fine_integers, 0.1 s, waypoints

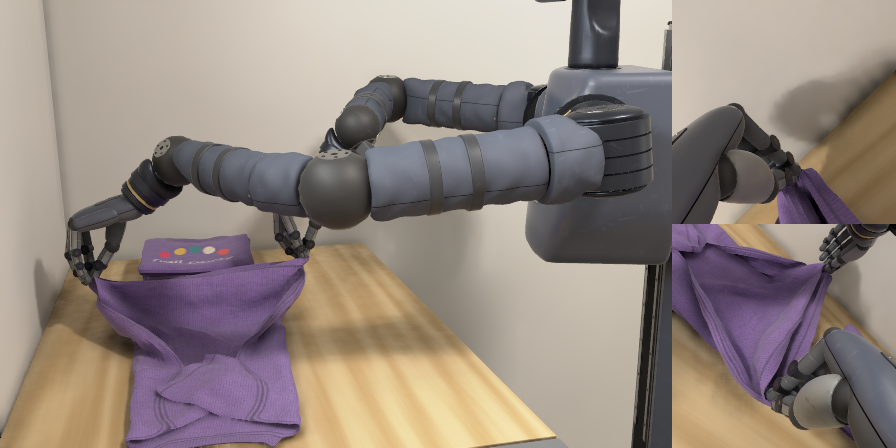R 490 26 893, 0 0 -100, 91 42 0, 0, tips 13 42 124, 21 45 124, 2 49 126, -13 47 122, -27 49 109. L 789 147 889, 20 7 -98, -97 -14 -21, 0, tips 13 -43 124, 21 -47 125, 2 -50 127, -13 -47 122, -28 -49 110. Base. Camera 263 1206 1226, 14 -96 -23, -99 -14 -2
49016,2622,89324,-16852,-26505,70,0,1254,4174,12440,2131,4535,12396,195,4871,12573,-1299,4744,12187,-2725,4908,10910,78857,14731,88887,-22349,19296,-1557,0,1278,-4349,12423,2094,-4748,12471,243,-4959,12653,-1292,-4694,12192,-2760,-4853,10959,0,0,0

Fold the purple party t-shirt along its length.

49195,2072,87313,-16801,-26513,6,0,1947,7503,10702,1842,2967,11600,481,3863,12065,-1299,4737,12187,-2718,4904,10911,79081,14168,87060,-22293,19436,-1537,0,1909,-7596,10682,1890,-2982,11576,544,-3790,11998,-1292,-4686,12190,-2751,-4850,10959,0,0,-10
